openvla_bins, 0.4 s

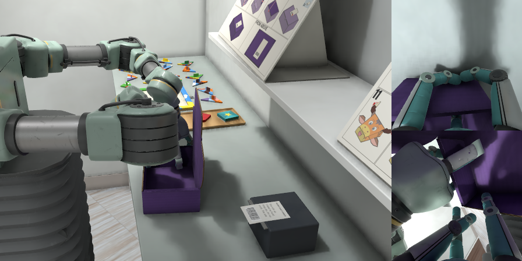R -127 31 1151, 6 35 93, -73 65 -20, 58, tips 0 34 130, 43 43 155, -15 8 155. L -51 93 1209, 13 87 48, 75 -40 53, 9, tips 0 16 131, 0 1 131, -18 -12 133. Base. Camera 1386, 1 -90 -44

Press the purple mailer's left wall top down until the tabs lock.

128 119 119 128 128 128 86 128 128 128 119 116 130 128 128 128 128 128 128 128 128 128 0 128 124 125 122 132 123 134 131 124 128 128 128
